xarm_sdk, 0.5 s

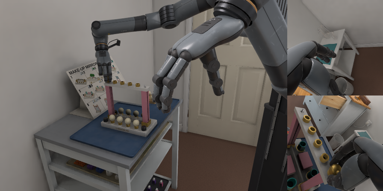R 530 -491 1032, 0 0 -100, 11 99 0, 17, tips 16 31 123, 25 65 125, 6 65 124, -13 40 64. L 453 203 1198, 0 0 -100, -100 0 0, 96, tips 17 13 122, 29 -106 123, 6 -107 125, -18 -107 121. Camera 628 521 1346, -24 -89 -38, -96 28 -4
right.set_servo_cartesian([529.8, -490.8, 1031.6, -179.9, 0.0, 173.8])
right.set_gripper_position(154)
right.move_thumb(15.9, 31.0, 123.0)
right.move_index(25.1, 64.7, 124.7)
right.move_middle(5.6, 65.2, 123.6)
right.move_ring(-13.2, 40.3, 63.5)
left.set_servo_cartesian([453.5, 202.7, 1198.3, 180.0, 0.1, -90.0])
left.set_gripper_position(850)
left.move_thumb(16.9, 12.7, 122.0)
left.move_index(29.1, -106.0, 123.5)
left.move_middle(5.6, -106.9, 124.6)
left.move_ring(-18.0, -107.0, 121.0)

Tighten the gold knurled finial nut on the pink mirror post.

right.set_servo_cartesian([527.3, -491.2, 1032.7, -179.6, 0.4, 116.8])
right.set_gripper_position(20)
right.move_thumb(19.0, 48.9, 117.0)
right.move_index(24.1, 54.1, 121.4)
right.move_middle(5.6, 57.9, 121.6)
right.move_ring(-13.2, 40.4, 58.5)
left.set_servo_cartesian([453.0, 202.9, 1198.4, 180.0, 0.0, -90.0])
